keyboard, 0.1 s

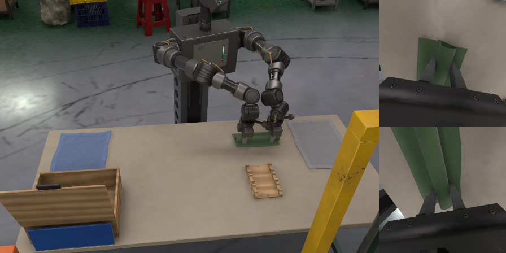R 298 1233 1429, -2 98 19, 10 19 -98, 31. L 442 1235 1444, -2 98 19, 11 19 -98, 31. Base. Camera 1259, 1 63 78, 100 -1 0

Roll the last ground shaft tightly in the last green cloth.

R> w2 x10 L> w2 x10
